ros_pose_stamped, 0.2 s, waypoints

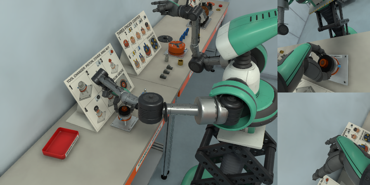R 550 -223 469, 88 46 -8, 46 -89 -3, 72, tips 15 -12 123, 15 106 124, 6 44 75, -10 40 66, -21 39 60. L 525 178 86, 0 1 -100, 82 57 1, 52, tips 14 -14 124, 24 -81 126, 6 -81 125, -10 -40 64, -21 -39 58. Base. Camera 16 1073 966, 35 -72 -60, -90 -43 0
right_pose: {position: {x: 0.5501, y: -0.2225, z: 0.4689}, orientation: {x: -0.717, y: -0.164, z: -0.655, w: 0.170}}
right_gripper: {position: 0.0721}
right_thumb: {thumb_x: 0.0151, thumb_y: -0.0123, thumb_z: 0.1230}
right_index: {index_x: 0.0154, index_y: 0.1056, index_z: 0.1238}
right_middle: {middle_x: 0.0064, middle_y: 0.0440, middle_z: 0.0745}
right_ring: {ring_x: -0.0099, ring_y: 0.0401, ring_z: 0.0663}
right_little: {little_x: -0.0208, little_y: 0.0385, little_z: 0.0598}
left_pose: {position: {x: 0.5255, y: 0.1776, z: 0.0863}, orientation: {x: -0.466, y: -0.885, z: -0.004, w: 0.000}}
left_gripper: {position: 0.0516}
left_thumb: {thumb_x: 0.0142, thumb_y: -0.0140, thumb_z: 0.1242}
left_index: {index_x: 0.0237, index_y: -0.0805, index_z: 0.1256}
left_middle: {middle_x: 0.0064, middle_y: -0.0807, middle_z: 0.1252}
left_ring: {ring_x: -0.0098, ring_y: -0.0404, ring_z: 0.0643}
left_little: {little_x: -0.0210, little_y: -0.0389, little_z: 0.0582}
base: {forward: 0.0000, left: 0.0000, turn_left: 0.000}

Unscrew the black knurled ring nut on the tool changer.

right_pose: {position: {x: 0.5495, y: -0.2224, z: 0.4692}, orientation: {x: -0.717, y: -0.164, z: -0.656, w: 0.170}}
right_gripper: {position: 0.0715}
right_thumb: {thumb_x: 0.0149, thumb_y: -0.0120, thumb_z: 0.1231}
right_index: {index_x: 0.0154, index_y: 0.1057, index_z: 0.1241}
right_middle: {middle_x: 0.0064, middle_y: 0.0439, middle_z: 0.0744}
right_ring: {ring_x: -0.0098, ring_y: 0.0399, ring_z: 0.0669}
right_little: {little_x: -0.0205, little_y: 0.0385, little_z: 0.0596}
left_pose: {position: {x: 0.5245, y: 0.1781, z: 0.0859}, orientation: {x: -0.268, y: -0.963, z: -0.007, w: -0.001}}
left_gripper: {position: 0.0356}
left_thumb: {thumb_x: 0.0186, thumb_y: -0.0535, thumb_z: 0.1123}
left_index: {index_x: 0.0217, index_y: -0.0619, index_z: 0.1217}
left_middle: {middle_x: 0.0054, middle_y: -0.0619, middle_z: 0.1195}
left_ring: {ring_x: -0.0098, ring_y: -0.0404, ring_z: 0.0613}
left_little: {little_x: -0.0200, little_y: -0.0389, little_z: 0.0552}
base: {forward: 0.0001, left: -0.0002, turn_left: 0.000}
